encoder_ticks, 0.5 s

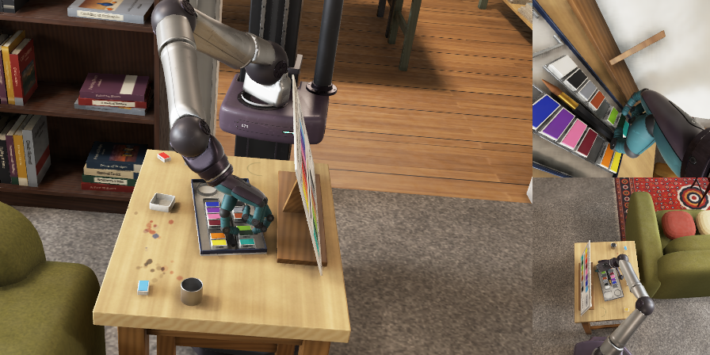R joints 38 62 57 73 -7 59 -115, 634 49 15, 33 11 -94, -32 95 0, 15, tips 18 26 107, 17 67 108, 7 45 62, -10 43 56, -22 42 51. Torso joints 546. Base. Camera 1713 166 818, -85 -7 -52, -13 99 9
2481,2748,2696,2883,1966,2715,741,15,18,26,107,17,67,108,7,45,62,-10,43,56,-22,42,51,546,0,0,2048

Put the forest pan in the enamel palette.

2481,2744,2698,2879,1968,2722,742,11,17,28,106,18,64,107,7,44,74,-10,40,66,-21,39,60,546,0,0,2048
